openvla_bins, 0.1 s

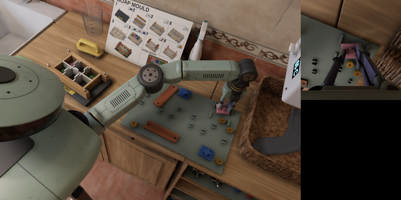R 347 27 1051, -7 56 82, 99 12 0, 28. Base. Camera 911, 7 -56 -82

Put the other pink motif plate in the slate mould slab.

113 120 121 128 129 129 1 128 128 128
